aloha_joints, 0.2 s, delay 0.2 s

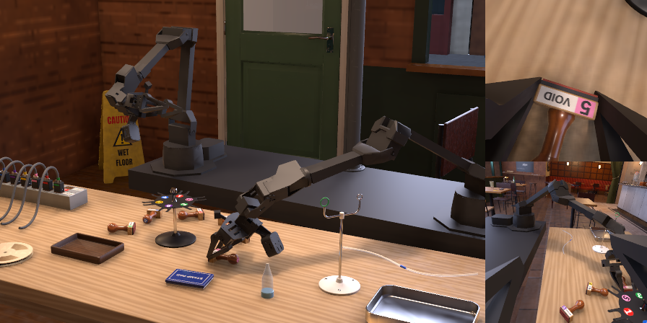R joints -8 -8 132 83 96 37, 320 -303 292, -2 100 -5, 94 3 33, 66. L joints 39 60 44 28 48 122, 545 -9 18, 15 -57 -80, -98 -15 -8, 39. Camera 1800 867 689, -81 -52 -28, -54 84 -1
[0.673, 1.052, 0.772, 0.492, 0.843, 2.129, 0.59, -0.136, -0.146, 2.296, 1.447, 1.674, 0.640, 1.00]

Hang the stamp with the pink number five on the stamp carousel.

[0.677, 1.027, 0.767, 0.450, 0.874, 2.139, 0.44, -0.136, -0.146, 2.296, 1.447, 1.674, 0.640, 1.00]
